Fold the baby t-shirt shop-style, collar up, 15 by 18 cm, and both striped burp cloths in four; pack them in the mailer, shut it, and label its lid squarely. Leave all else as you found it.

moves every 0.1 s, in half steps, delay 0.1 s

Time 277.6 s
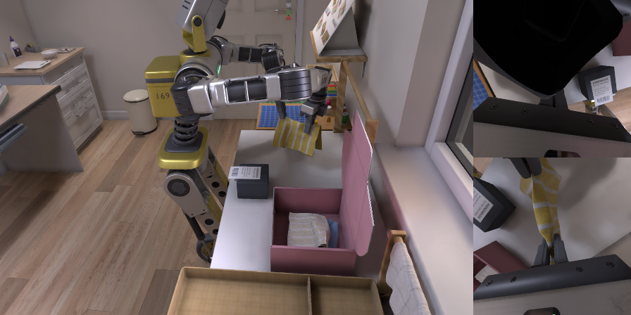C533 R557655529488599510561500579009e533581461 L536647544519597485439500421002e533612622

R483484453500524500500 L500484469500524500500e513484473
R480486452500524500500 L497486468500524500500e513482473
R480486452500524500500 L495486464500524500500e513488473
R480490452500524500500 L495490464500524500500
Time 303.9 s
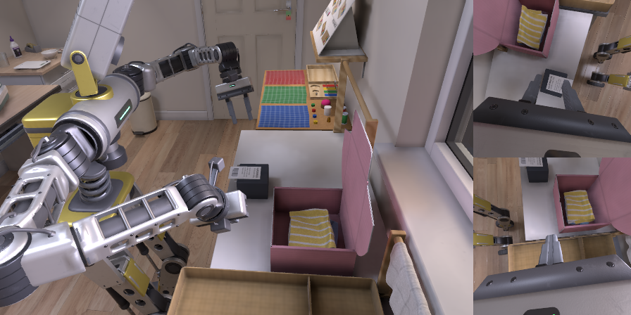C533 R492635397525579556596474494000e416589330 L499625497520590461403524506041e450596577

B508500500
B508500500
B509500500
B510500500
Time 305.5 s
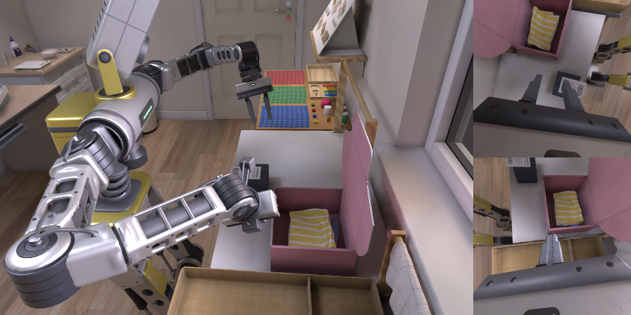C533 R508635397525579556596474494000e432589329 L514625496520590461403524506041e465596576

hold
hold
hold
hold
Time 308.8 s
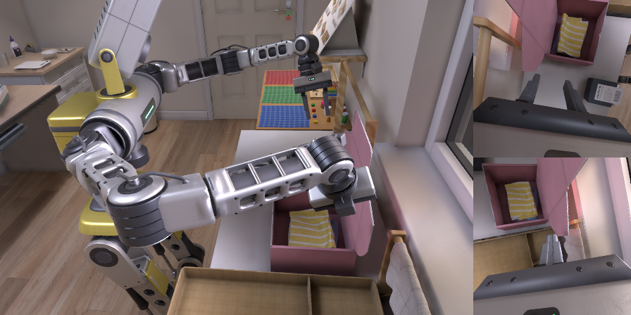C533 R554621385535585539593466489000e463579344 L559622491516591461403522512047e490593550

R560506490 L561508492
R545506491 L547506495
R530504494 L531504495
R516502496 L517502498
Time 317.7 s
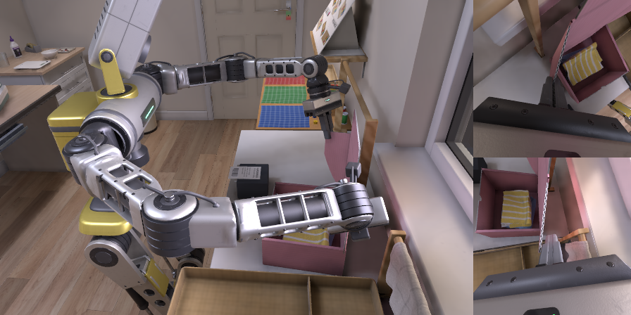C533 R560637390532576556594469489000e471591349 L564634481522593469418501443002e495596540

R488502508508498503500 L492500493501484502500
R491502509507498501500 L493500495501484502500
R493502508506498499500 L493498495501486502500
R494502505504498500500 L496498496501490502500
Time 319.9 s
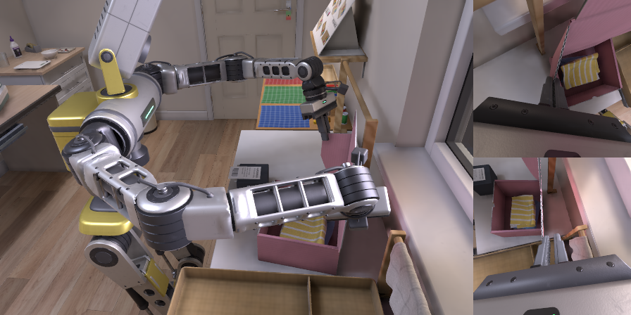C533 R557626387527579555596480482013e470586349 L562634479525593473427500432002e495596540

R493486490490512516500
R494486492490512516504
R492490493489512514500
R492490493489512514505
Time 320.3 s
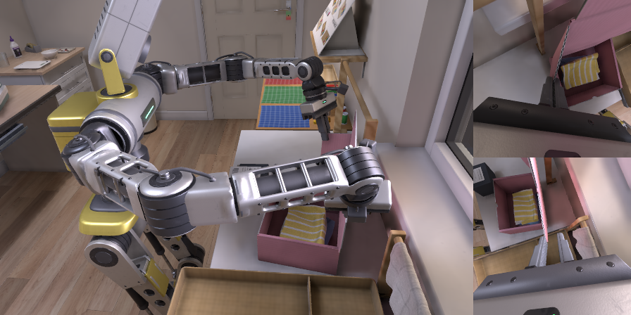C533 R555623385521586546596490474021e472582351 L562634479525593473427500432002e495596540

R490492494490512516500
R490494494492512515506
R489498496491510513500
R488502499492508511510
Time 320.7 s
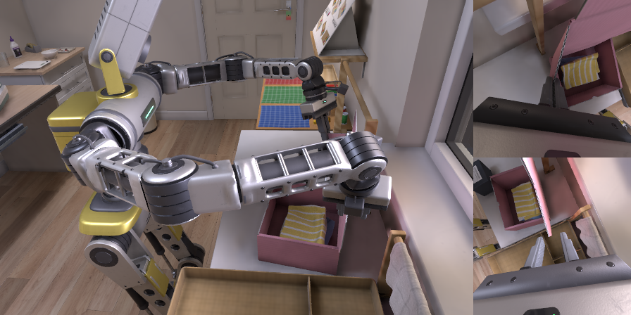C533 R553622384515591538594499466032e473578354 L562634479525593473427500432002e495596540

R486512507496506506500
R483522511499502503500
R489526510e494504492
R498526510e500502500
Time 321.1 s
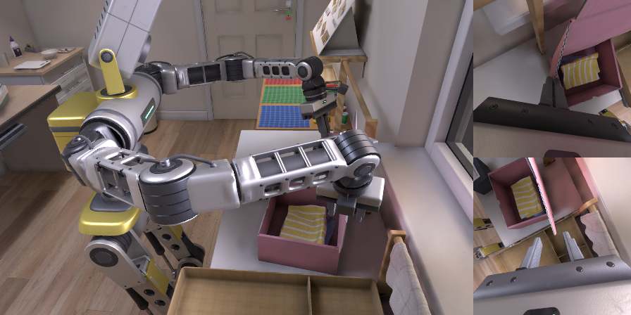C533 R550626386512593535593502463042e472578353 L562634479525593473427500432002e495596540

R504526512
R504528512
R503526510
R502522508
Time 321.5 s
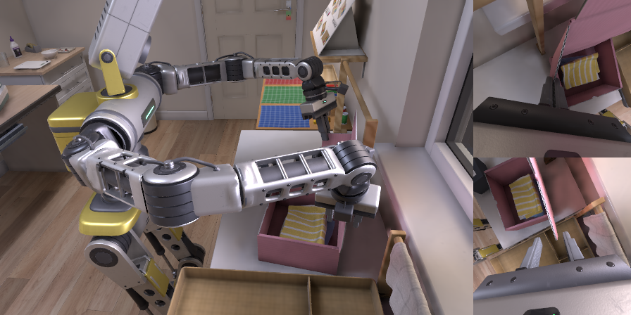C533 R550631388512593535593502463042e473579353 L562634479525593473427500432002e495596540

R504518507
R503514505
hold
hold
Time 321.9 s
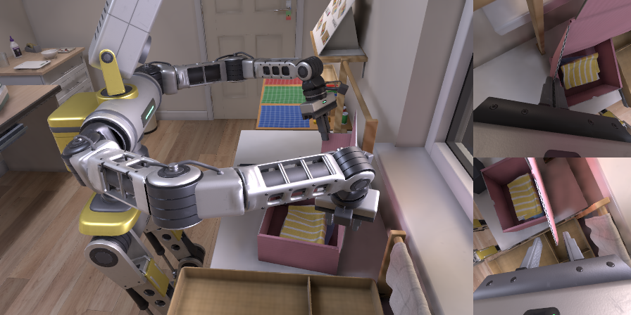C533 R551635389512593535593502463042e474581354 L562634479525593473427500432002e495596540

hold
R502500499500498500497
hold
R502500499500496500500
R504498498500496500497
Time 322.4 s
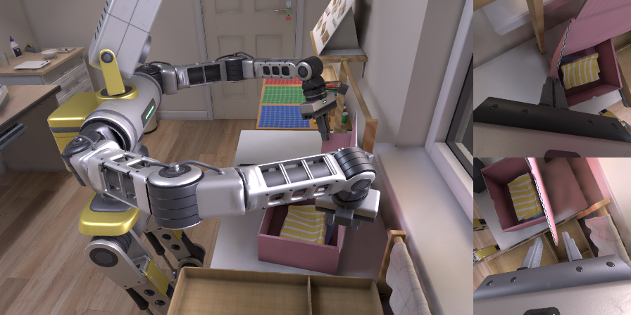C533 R551635389512593535593502464039e474581354 L562634479525593473427500432002e495596540

hold
R502500499500496500497
hold
R503500501500496500497
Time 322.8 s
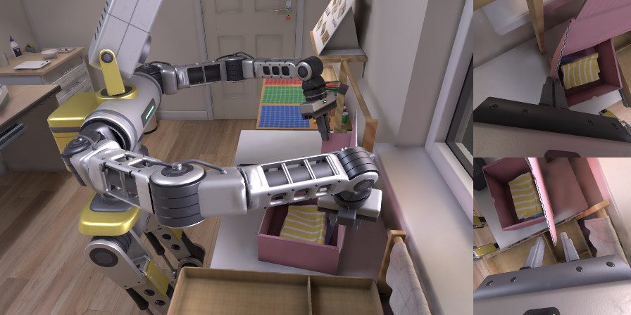C533 R552634389511593536594502467033e475581355 L562634479525593473427500432002e495596540

hold
R500500500500500500497
hold
R500500500500500500497
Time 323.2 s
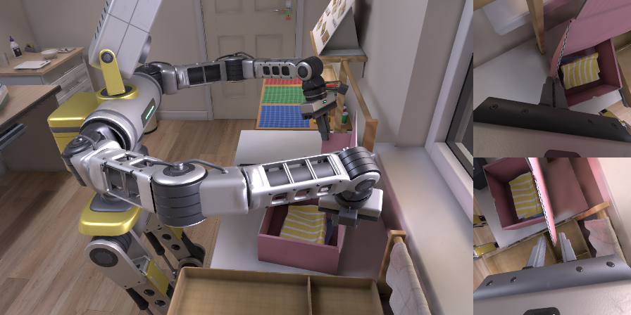C533 R552634389511593536595502468027e475581355 L562634479525593473427500432002e495596540

hold
R500500500500500500497
hold
R500500500500500500497
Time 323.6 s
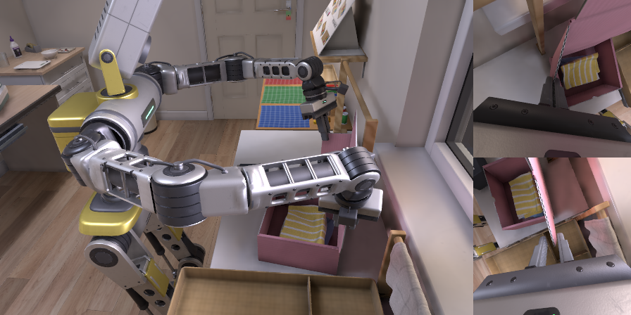C533 R552634389511593536595502468021e475581355 L562634479525593473427500432002e495596540

hold
R500500500500500500497
hold
R500500500500500500497
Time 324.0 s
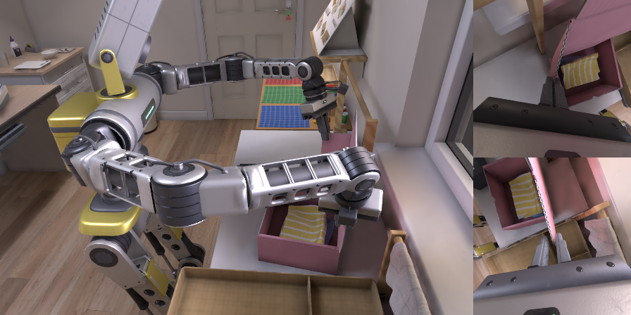C533 R552634389511593536595502468015e475581355 L562634479525593473427500432002e495596540

hold
R500500500500500500497
hold
R500502500500500500497
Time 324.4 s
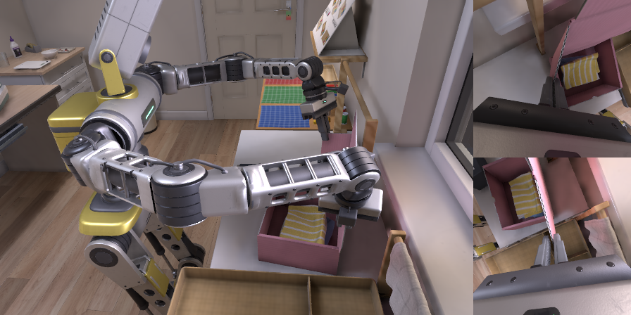C533 R552634389511593536595502468008e475581355 L562634479525593473427500432002e495596540

hold
R500500500500500500497
hold
hold
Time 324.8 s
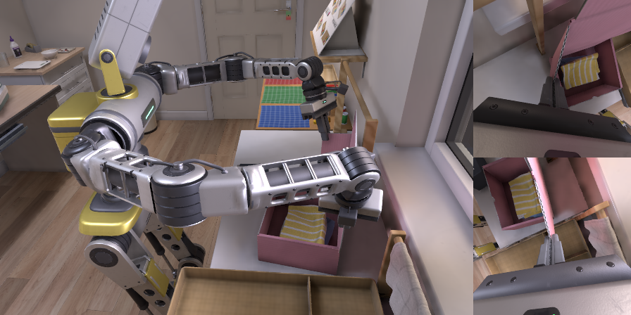C533 R552634389511593536595501468002e475581355 L562634479525593473427500432002e495596540

R500500500500500500508
hold
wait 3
R498502501500502500500 L499500498500498500500
R496502502500506500500 L496500497500496500500
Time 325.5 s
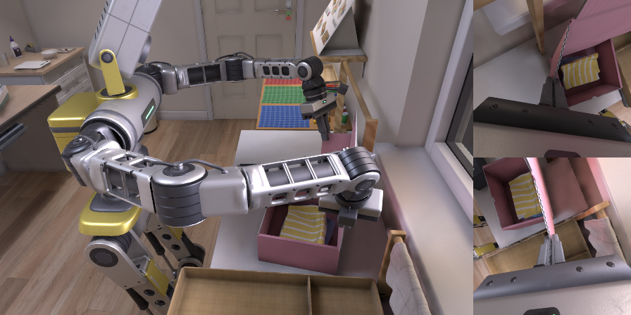C533 R552634389511593536595501468002e475581355 L562634479525593473427500431002e495596540

R493502504500510500500 L495500498500494500500
R491502504500512500500 L494498496500492500500
R491502504501516502500 L493498495500490500500
R491502504501520502500 L493498495500490500500e499494503
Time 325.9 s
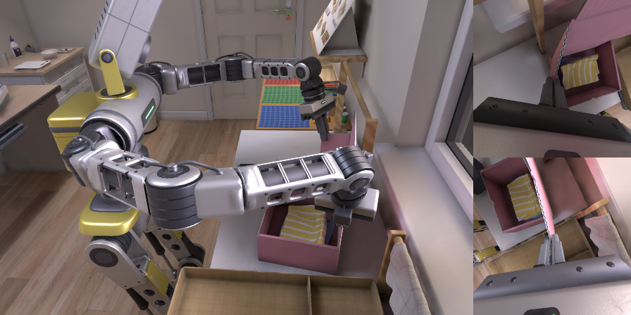C533 R551634389514593535592501461002e473581353 L561634478526593474430500429002e495596541

R492502506500520500500 L493500495500490500500e499494503
R490502507498520501500 L493500495498490501500e499496503
R490502507498520501500 L493500495498490501500
R492502506500520500500 L494498492500490500500
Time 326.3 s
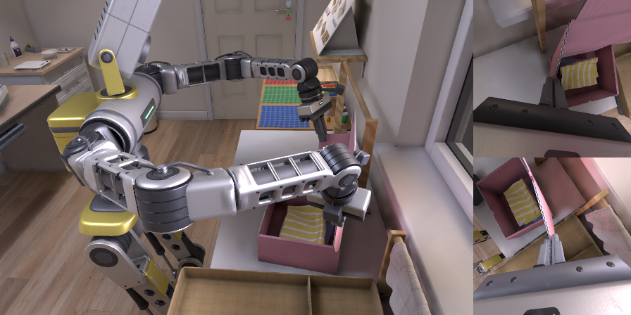C533 R549634391518593533586501449002e470579350 L559634477528593476436500423002e494595542

R493502508501520502500 L492498493500490500500
R493502508500522500500 L492500493500490500500
R494502510500522500500 L495500494498490501500
R496502509500520500500 L495500494498490501500
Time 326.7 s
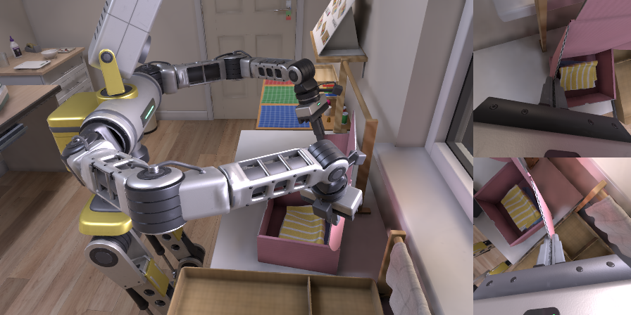C533 R546634392523593529576501435002e467577348 L558634476530593479444500417002e495595541

R496502509500520500500 L494500492500490500500
R496502511500522500500 L494500492500490500500
R496502511500522500500e497484504 L494500492500490500500
R496502511500522500500 L495500494499490498500
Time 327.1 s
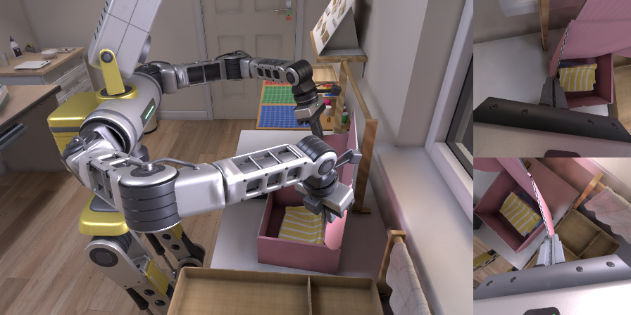C533 R545634394527593525565501424002e466575348 L556634475531593482451500413002e495594540

R496502511500520500500 L495500494499490498500
R496502511500520500500 L496500493498490501500
R497502513500522500500 L496500493498490501500
R499502512500522500500 L495500494499490498500
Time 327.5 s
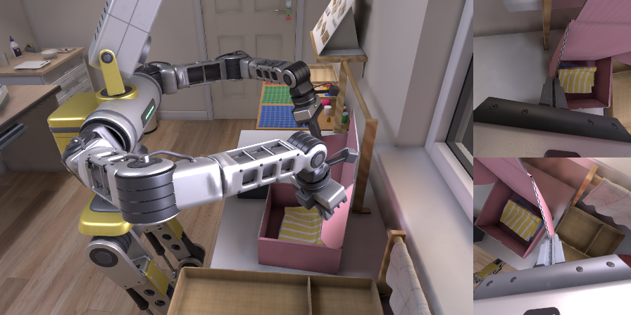C533 R544634397530593520553501415002e466572349 L555634474533593485458500409002e495594539

R499502512500520500500 L494500492499490498500
R497502513500520500500 L496500491500490500500
R499502512500520500500 L496500491500490500500
R500502513500520500500 L496502493498490501500
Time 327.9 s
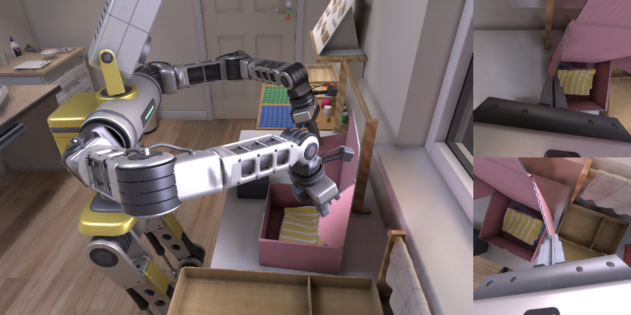C533 R543634399533593516541501409002e466571350 L554634472534593487465500406002e496594538

R502502513500520500500 L496502493498492501500
R502502513500520500500 L496500493500492500500
R502502513500522500500 L496500491500490500500
R502502513500522500500 L496500491499490498500
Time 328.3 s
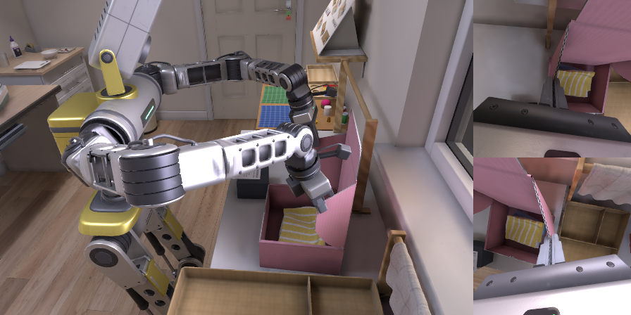C533 R542634402535593511528501404002e468569352 L553634471535593490472500404002e496594537

R504502512500520500500 L496500493499490498500
R502502513500520500500 L496500493500490500500
R502502513498520501500 L496500493500490500500e503494492
R503502514498520501500 L496500493500490500500e503494492
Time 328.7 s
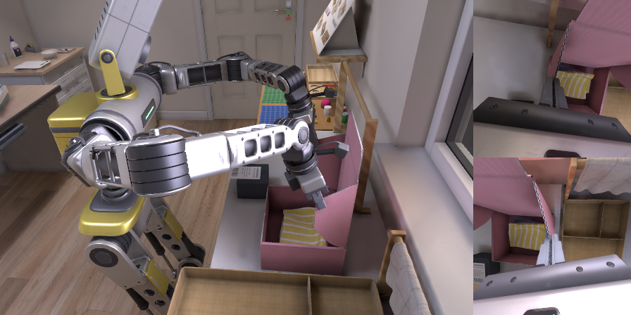C533 R542634405536593505510501401002e471566356 L552634469536593493481500402002e497593535

R504502513500520500500 L498500492498490501500e504494489
R504502512500520500500 L498500492500490500500
R505504511500520500500 L496500493500490500500
R506504513500520500500e513488525 L496500493500490500500
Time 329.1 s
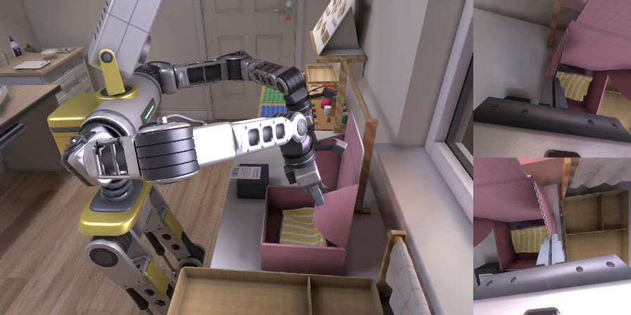C533 R543634408536593499497500400002e472564360 L551634468536593496488500401002e497592533

R505504511500518500500 L499500494500490500500
R506504508500514500500 L499500494500492500500
R505504506500512500500 L500500496500494500500
R504504504500508500500 L500500496497496499500
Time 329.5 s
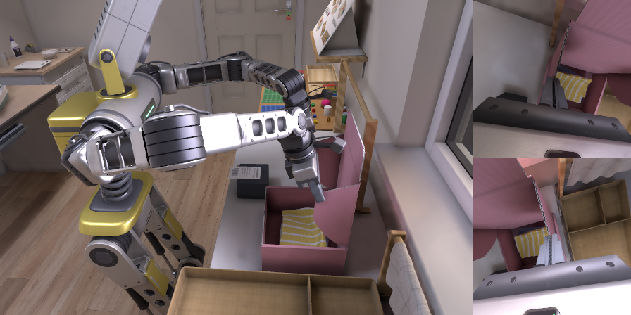C533 R544634410536593494483501401002e475562365 L551634466536593499495501400002e498592530

R503504501500504500500
L500500500500498500500
hold
R502502499
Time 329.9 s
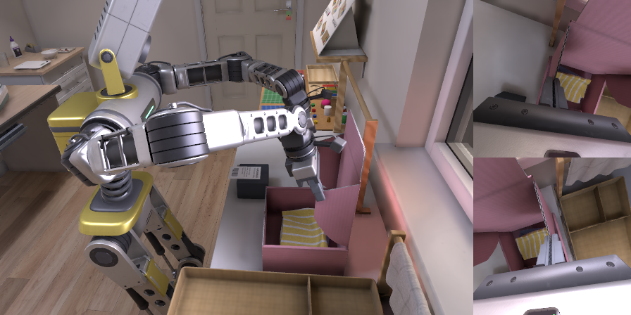C533 R544634411536593493480501402002e476562365 L551634466537593499497500400002e498592530

hold
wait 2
R497504499 L497502499499500498500
R495506498499500498500 L494502501498500496500
R490508498497500495500 L489506501499500494500
